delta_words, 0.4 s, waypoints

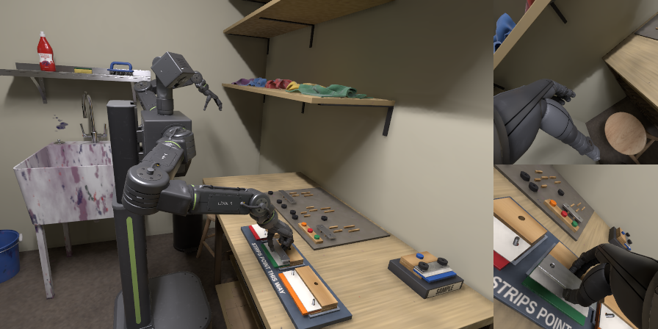R 130 506 715, 0 100 0, 95 0 32, 25, tips 12 20 104, 20 57 105, 5 57 105, -9 36 47, -18 35 43. L -193 186 1599, 0 100 0, -92 0 -40, 81, tips 13 10 103, 18 -89 104, 3 -90 105, -11 -90 102, -24 -88 86. Base. Camera 559, 2 31 95, 100 -6 0

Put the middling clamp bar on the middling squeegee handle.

R right 0 open 6t500497500i500504500m500504500r500500500l501500500 L right 0 tipaway 0 B500500500
